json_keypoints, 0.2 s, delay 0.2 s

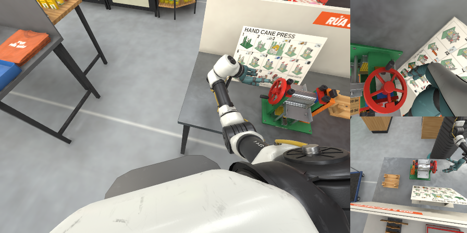R 419 -537 200, -50 -87 -2, 54 -29 -79, 96, tips 15 -11 123, 24 104 124, 7 105 126, -10 41 66, -21 39 59. Base. Camera 55 -21 733, 47 -12 -87, -25 -97 0
{"arm": {"points": [479.6, -433.1, 202.5, 388.1, -519.8, 245.8, 450.8, -554.0, 154.4], "thumb": [14.7, -11.2, 123.1], "index": [23.8, 104.4, 124.5], "middle": [6.8, 105.3, 125.7], "ring": [-9.9, 40.7, 65.5], "little": [-21.2, 39.5, 59.4]}, "base": [0.0, 0.0, 0.000]}

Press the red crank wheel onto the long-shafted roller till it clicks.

{"arm": {"points": [488.6, -418.9, 230.8, 397.1, -505.4, 274.4, 459.4, -539.7, 182.8], "thumb": [16.3, -12.7, 122.8], "index": [23.8, 105.7, 124.4], "middle": [6.7, 106.8, 125.5], "little": [-20.9, 39.5, 59.5]}, "base": [0.0, 0.2, 0.000]}
